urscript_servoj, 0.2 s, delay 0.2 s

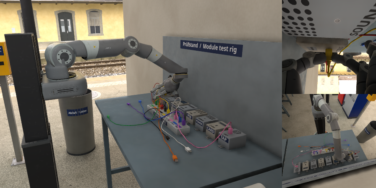R joints -15 82 -22 45 -77 -86 -3, 777 283 76, -3 74 -67, -100 -1 3, 9, tips 0 -18 155, 30 95 177, 0 15 159, -30 94 177. Torso joints 908. Base. Camera 11 -1163 554, 35 89 -28, 93 -38 -3
servoj([-0.2589, 1.4386, -0.3925, 0.7870, -1.3432, -1.4994, -0.0450])
rq_move(239)
set_thumb([0.000, -0.018, 0.155])
set_index([0.030, 0.095, 0.177])
set_middle([0.000, 0.015, 0.159])
set_ring([-0.030, 0.094, 0.177])
set_torso([0.908])
set_base([0.000, 0.000, 0.0000])

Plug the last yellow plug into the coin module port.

servoj([-0.2593, 1.4331, -0.3909, 0.7951, -1.3460, -1.5022, -0.0429])
rq_move(232)
set_thumb([0.000, -0.021, 0.156])
set_index([0.030, 0.094, 0.177])
set_middle([0.000, 0.017, 0.160])
set_base([0.000, 0.000, -0.0002])
